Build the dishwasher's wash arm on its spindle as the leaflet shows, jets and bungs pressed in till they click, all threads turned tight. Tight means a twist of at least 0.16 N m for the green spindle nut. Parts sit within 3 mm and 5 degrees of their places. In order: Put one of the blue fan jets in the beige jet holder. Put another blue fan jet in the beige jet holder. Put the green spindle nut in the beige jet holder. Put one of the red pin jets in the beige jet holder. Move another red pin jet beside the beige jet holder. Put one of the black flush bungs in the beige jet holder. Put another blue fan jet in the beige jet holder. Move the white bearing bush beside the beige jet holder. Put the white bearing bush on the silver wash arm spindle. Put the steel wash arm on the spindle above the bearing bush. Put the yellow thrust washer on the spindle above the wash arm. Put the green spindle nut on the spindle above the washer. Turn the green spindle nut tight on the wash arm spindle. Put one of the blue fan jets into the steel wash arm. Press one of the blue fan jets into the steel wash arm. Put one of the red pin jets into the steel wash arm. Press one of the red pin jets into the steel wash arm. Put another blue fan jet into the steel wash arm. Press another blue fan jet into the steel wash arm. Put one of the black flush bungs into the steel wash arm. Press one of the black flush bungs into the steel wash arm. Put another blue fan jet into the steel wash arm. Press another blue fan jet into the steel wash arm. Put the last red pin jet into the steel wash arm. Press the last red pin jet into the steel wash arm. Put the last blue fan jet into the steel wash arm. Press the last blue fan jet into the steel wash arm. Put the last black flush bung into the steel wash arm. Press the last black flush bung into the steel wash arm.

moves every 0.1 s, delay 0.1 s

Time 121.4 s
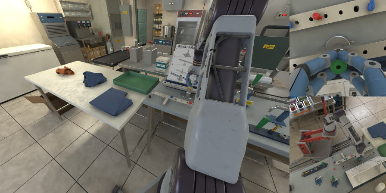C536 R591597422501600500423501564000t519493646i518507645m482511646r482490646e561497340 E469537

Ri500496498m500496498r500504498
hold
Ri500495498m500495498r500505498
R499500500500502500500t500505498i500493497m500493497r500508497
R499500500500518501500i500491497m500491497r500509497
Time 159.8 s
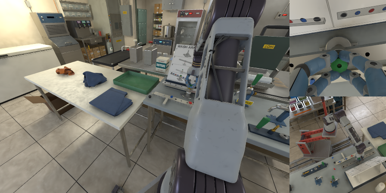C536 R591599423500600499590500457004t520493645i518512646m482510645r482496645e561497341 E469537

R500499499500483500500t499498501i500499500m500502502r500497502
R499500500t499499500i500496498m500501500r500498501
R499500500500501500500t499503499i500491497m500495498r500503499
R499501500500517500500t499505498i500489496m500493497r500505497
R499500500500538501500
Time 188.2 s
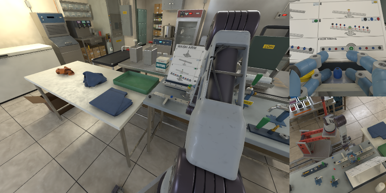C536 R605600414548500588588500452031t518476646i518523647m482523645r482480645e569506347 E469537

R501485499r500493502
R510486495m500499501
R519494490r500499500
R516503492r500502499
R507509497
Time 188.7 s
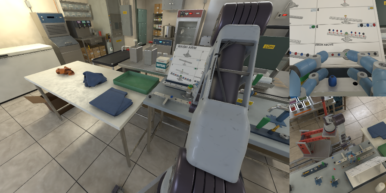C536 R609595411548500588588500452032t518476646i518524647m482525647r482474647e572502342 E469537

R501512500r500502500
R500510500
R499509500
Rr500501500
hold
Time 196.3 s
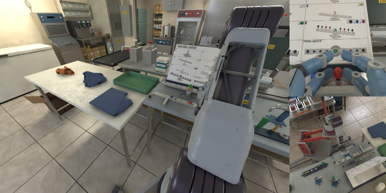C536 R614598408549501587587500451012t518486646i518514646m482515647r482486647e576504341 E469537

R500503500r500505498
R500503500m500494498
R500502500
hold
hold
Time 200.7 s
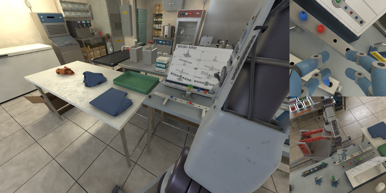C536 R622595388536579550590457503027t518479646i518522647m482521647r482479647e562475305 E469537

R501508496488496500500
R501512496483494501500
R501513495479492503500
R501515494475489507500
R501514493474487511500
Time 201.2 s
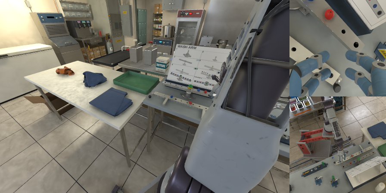C536 R622601385527592527590466527027t518479646i518522647m482521647r482479647e565479311 E469537

R501514494477487514500
R501512494482488515500
R502511494487491513500
R502509494492494510500
R501506496496497506500
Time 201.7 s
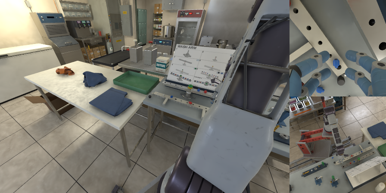C536 R622607381502600502587497550027t518479646i518522647m482521647r482479647e574487320 E469537

hold
hold
hold
R499510501498499499500
R499519502
R499523502498499499500
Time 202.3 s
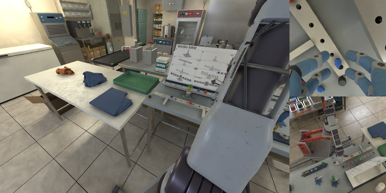C536 R621610381500600499586500551027t518479646i518522647m482521647r482479647e576489323 E469537

R500519500
R500514500
R500508500t500501500i500498500m500498500r500503500
R500504500t500504500i500495500m500495500r500506500
R500502500i500495500
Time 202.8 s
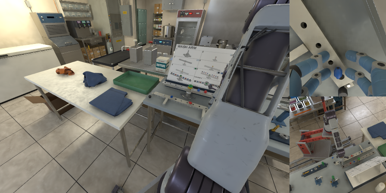C536 R621618381501600498586500552026t518479646i518521647m482521647r482480647e578492326 E469537

Rt500504501i500495500m500495500r500505500
Rt500504501i500496500m500496500
Rt500502499i500495498m500496498r500505498
Rt500505498i500492497m500491497r500510496
Rt500502500i500499500m500498500r500501500
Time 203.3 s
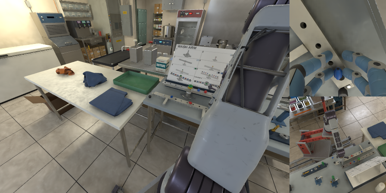C536 R622618381501600498586500552013t518485646i518514646m482515646r482485647e578492326 E469537

R500499500
R500492501t500499501
R500484504501501499500r500501499
R500480507507504495500r500502499
R500481510515508490500m500497499
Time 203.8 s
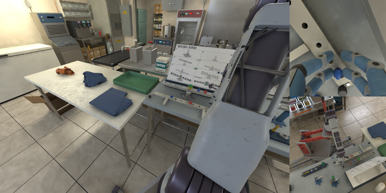C536 R622614382502600499586498551012t518486647i518513646m482515647r482485647e576489323 E469537

R499482511522512488500
R499483512526515487500r500503499
R500483512528516488500
R500485511530516490500m500497499
R500487510530514493500
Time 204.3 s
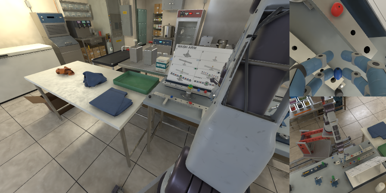C536 R622605389527589536591464521012t518486647i518514646m482515647r482485647e566480312 E469537

R500488509529513496500
R500488509530512498500r500504499
R500488508532512499500m500496499
R500489508534510501500
R501489509535509503500
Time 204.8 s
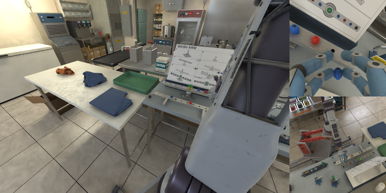C536 R623597394544559568589460478012t518486647i518514646m482515647r482485647e567480313 E469537

R501489509535507504500m500496498
R501490509534505504500r500504498
R502491509531503504500
R502492510527501504500r500505498
R502493509522500503500m500496499
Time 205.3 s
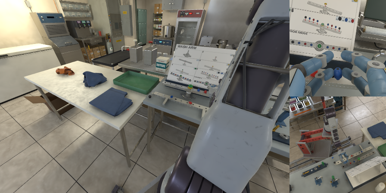C536 R624591399549517586587488453012t518486647i518514646m482515646r482485646e577490324 E469537

R502495508517499502500
R501497506511499500500
Rm500495499
Rr500505499
R500500500500500500500
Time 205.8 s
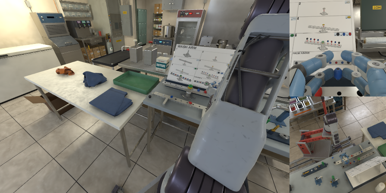C536 R624588403548500588588500452012t518486647i518514646m482515647r482485646e580496330 E469537

hold
R501506499m500495498
R501515499
R501520499
R500519500m500495498r500506498
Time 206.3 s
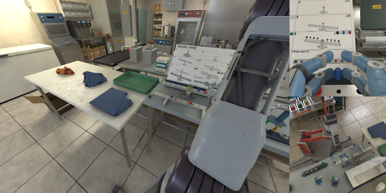C536 R624592402548500588588500452012t518486647i518514646m482514647r482485647e583500332 E469537

R501515500
R500510500
R500506500
R500504500
R500503500
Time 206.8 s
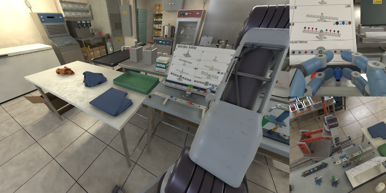C536 R624598402548500588588500452012t518486647i518514646m482514647r482485647e585504336 E469537

R500502500m500494498
R500503501
R500503501
R500503500r500507497
hold
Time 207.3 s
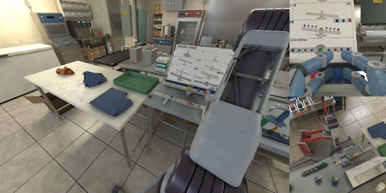C536 R624599402548500588588500452012t518486647i518514646m482514647r482485647e586505336 E469537

hold
hold
Rt500498500i500503500m500497498r500504498
Rt500494500i500507500m500501498r500499498
Rt500491500i500510500m500506498r500494498
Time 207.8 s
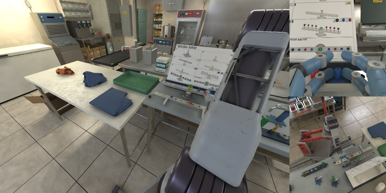C536 R624599402548500588588500452016t518484647i518516646m482515646r482485646e586506336 E469537

Rt500492500m500507499r500493499
Rm500508500r500492500
Rm500505501r500494501
R500497500m500503502r500497502
R500490500
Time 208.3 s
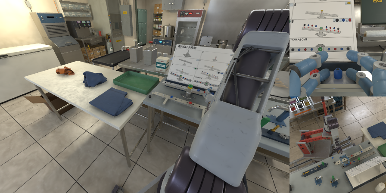C536 R624599402548500588588500452032t518476647i518524646m482524646r482476646e586505336 E469537

R503485498
R513488494
R519496491
R514506494
R505513498
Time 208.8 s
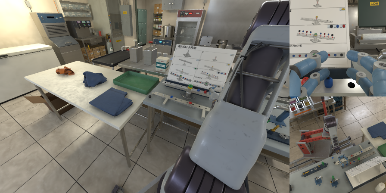C536 R630596400548500588588500452032t518476647i518524646m482524647r482476647e588502332 E469537

R500515500
R500511500
R499509500
Rr500499500
hold
hold
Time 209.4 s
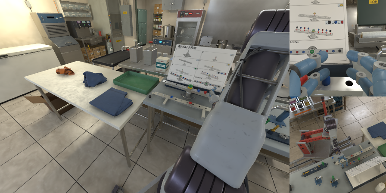C536 R630598400548499588588501452032t518476647i518524646m482524647r482477647e590506334 E469537

R500495499499500500500i500501500
R501483496499499501500r500498500
R504480483498495504500
R507486469496489508500r500499500
R509493460492483510500
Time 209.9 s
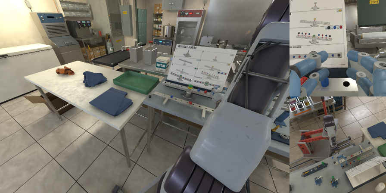C536 R631593394541504591591506458033t518476647i518525646m482524647r482475647e591497323 E469537

R508496459489479510500r500501500
R508499460485477506500
R507502463481476502500
R506508466477476498500
R505515470475476495500
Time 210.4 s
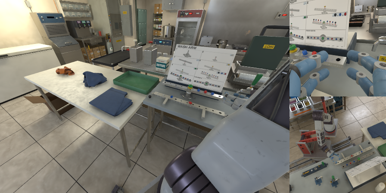C536 R634594375504532595600508494033t518476647i518525647m482524647r482476647e594488298 E469537

R504522477475478493500
R503525484478482493500
R502524490482486494500
R501519494487490496500
R500511497493495498500
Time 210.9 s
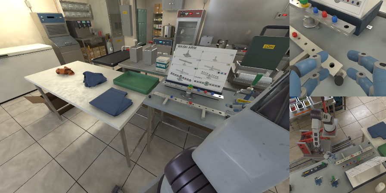C536 R634606366483563576598500522033t518476647i518525647m482524647r482476647e596488297 E469537

hold
R500501500
hold
R500502501
R500509501
R501518502
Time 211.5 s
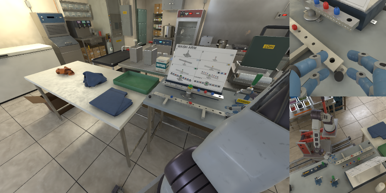C536 R634607366482564575597500523033t518476647i518525647m482524647r482476647e597489298 E469537

R501521501500499500500
R501519501
R500514500
R500509500t500502500i500498500m500497500r500502500
Rt500505500i500495500m500494500r500505500
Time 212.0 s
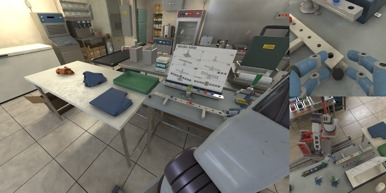C536 R634616366481564574597500524033t518476647i518525647m482524647r482476647e602494300 E469537

R500501500t500505500r500505500
Rt500505500i500495500m500494500r500505500
Rt500505500i500495500r500505500
Rt500501500i500498500m500498500r500501500
Rt500503499i500496499m500494498r500506498
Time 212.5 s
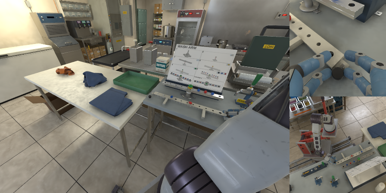C536 R634617366482564574597500524019t518483647i518518647m482518647r482481647e602495300 E469537

Rt500504498i500494497m500491496r500508496
R500499500
R500492502t500504499i500494498m500490497r500510497
R499483505500502500500
R497476512501509498500
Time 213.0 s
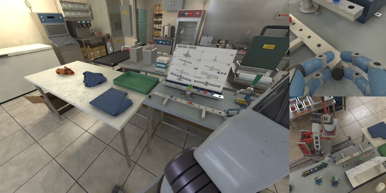C536 R634614367482564575597500523007t518488645i518511644m482517647r482482646e600493300 E469537

R495474519502518497500m500490497
R493475525501524497500t500496502i500505503m500499500r500502500
R493476528500528497500r500503500
R494477528500529498500
R494478527500528500500m500497499r500504500
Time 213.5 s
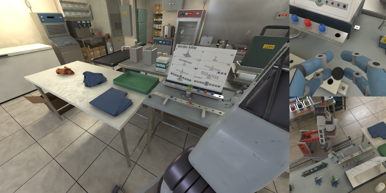C536 R633601379517564575598495482013t518485647i518514646m482518647r482482647e580481302 E469537

R495480525500524502500r500505499
R495481523500519503500m500496499
R496484520501514503500m500495499r500505499
R496487516502509502500m500495498r500506498
R498492509501505501500m500494498
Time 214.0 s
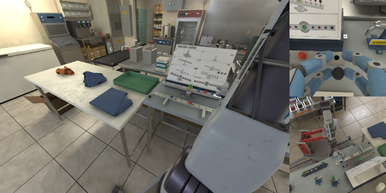C536 R631592390536565567588499453014t518485647i518515647m482518647r482483648e568477305 E469537

Rr500506498
Rm500494498r500506498
Rm500493498r500507498
R501501502
R505503508
R510506516m500492497r500508497
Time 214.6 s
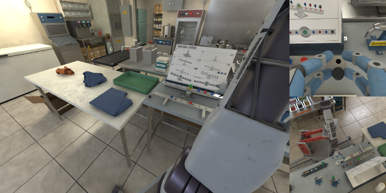C536 R631592391537565567587500451014t518485647i518515647m482518647r482483647e568478306 E469537

R512508520
R511508519m500491497
R507508512r500508497
R504509506m500491497
R501508502r500509497
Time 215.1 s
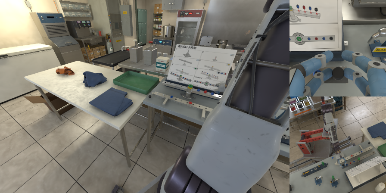C536 R636596399537565567588500452014t518485647i518515647m482517647r482483647e573482313 E469537

R500507501m500490497
R500504500
R500503500
R500503500m500489497r500510497
R500503500m500489496r500510496
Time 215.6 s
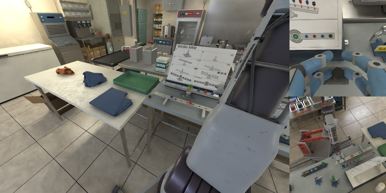C536 R636599400537565567587500452014t518485647i518515647m482517647r482483647e574483314 E469537

R500503500
R500503500m500489496
R500503500r500511496
Rm500488496
hold
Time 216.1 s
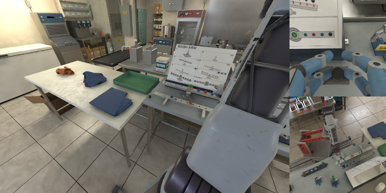C536 R636600400537564567587500452014t518485647i518515647m482517647r482483647e575484315 E469537

Rr500512496
Rt500498500i500502500m500489496r500510496
Rt500495500i500506500m500493496r500507496
Rt500491500i500509500m500498497r500502497
Rt500490500i500510500m500503497r500498498
Ri500508500m500504498r500496498
Rm500505499r500495499
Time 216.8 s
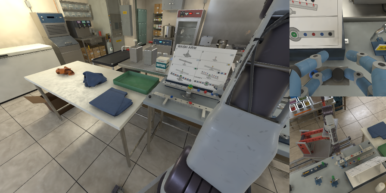C536 R636600400537565567587500452035t518474647i518525647m482519644r482481644e575484315 E469537

Ri500502500m500506501r500494501
Rm500506502r500494502
R500499500m500505502r500494503
R500492500r500494502
R502486499
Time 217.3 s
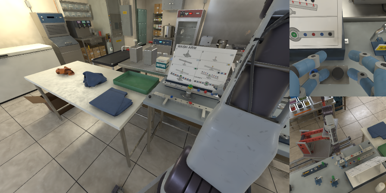C536 R636599400537565567587500452038t518473647i518527647m482526646r482474646e574484314 E469537

R511487493
R520494488r500501500
R517504489
R507512496
R500515500
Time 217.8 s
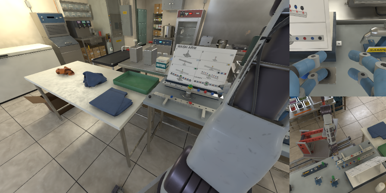C536 R642598396537565567587500452038t518473647i518527647m482527646r482473647e577483312 E469537

R500512500
R500510499
R500508499
hold
hold
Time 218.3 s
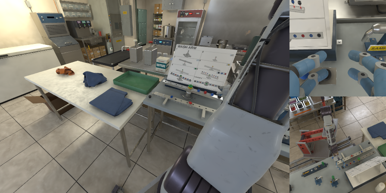C536 R642599396537564568587501452038t518473647i518527647m482527646r482474645e578484313 E469537

R499494498499500500500t500504500i500497500m500498500r500501501
R498482495499499498500t500505500i500495500m500496500r500503501
R494480489496493491500t500505500
R489488483491487483500t500501500i500499500m500499500r500501500
R487496481486482478500t500504499i500494499m500495499r500505499
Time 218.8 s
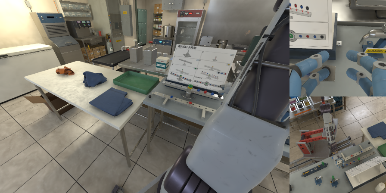C536 R639593392538564567591488460029t518478647i518523647m482523646r482476646e573480307 E469537

R488500484484479475500t500501500i500499500m500500501r500501500
R490502486483478475500t500502500i500498500m500499500r500501500
R490503488483477475500t500499501i500501501m500500501r500500501
R490503488482477475500t500499500i500501500
R491504488482477475500
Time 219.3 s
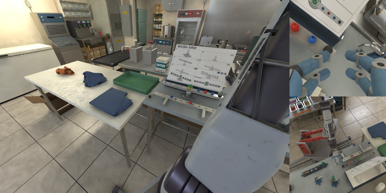C536 R634594384540566564582444506026t518479647i518521647m482522647r482478647e569477304 E469537

R491504487482477476500r500501500
R492504487482477476500
R492504487481477476500
R493504486481477477500
R493504485480477478500
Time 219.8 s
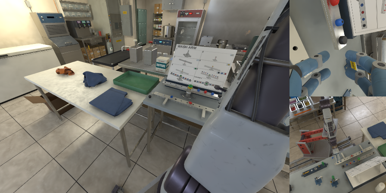C536 R629596377543568559541427554027t518479647i518521646m482522647r482478647e566475301 E469537

R494504484480477478500
R493504483478477479500
R493503479477477483500
R492502474474479491500
R492502469472483499500
